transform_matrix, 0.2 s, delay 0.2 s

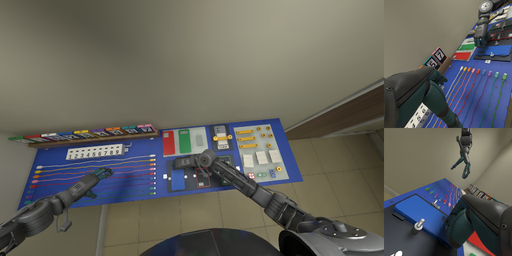R 287 65 22, 1 32 -95, 4 95 32, 0, tips 21 44 80, 18 47 124, 6 44 74, -10 40 66. L 252 414 155, 0 0 -100, -82 57 0, 96, tips 15 12 123, 21 -106 124, 4 -106 125, -13 -107 122. Base. Head -9 69. Camera 215 -8 819, 36 -5 -93, -15 -99 0
right matrix: -0.999 0.038 0.010 0.287 0.039 0.947 0.318 0.065 0.003 0.318 -0.948 0.022; gripper: 0.000; thumb: 0.021 0.044 0.080; index: 0.018 0.047 0.124; middle: 0.006 0.044 0.074; ring: -0.010 0.040 0.066
left matrix: -0.568 -0.823 -0.004 0.252 -0.823 0.568 -0.003 0.414 0.005 0.001 -1.000 0.155; gripper: 0.096; thumb: 0.015 0.012 0.123; index: 0.021 -0.106 0.124; middle: 0.004 -0.106 0.125; ring: -0.013 -0.107 0.122
base: 0.000 0.000 0.000
head: -0.151 1.199

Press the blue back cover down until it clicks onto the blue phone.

right matrix: -0.999 0.038 0.011 0.281 0.040 0.949 0.314 0.066 0.002 0.314 -0.949 0.018; thumb: 0.022 0.045 0.081; index: 0.017 0.050 0.125; middle: 0.006 0.044 0.075; ring: -0.010 0.040 0.067
left matrix: -0.568 -0.823 -0.004 0.252 -0.823 0.568 -0.004 0.414 0.005 0.001 -1.000 0.156
head: -0.153 1.199
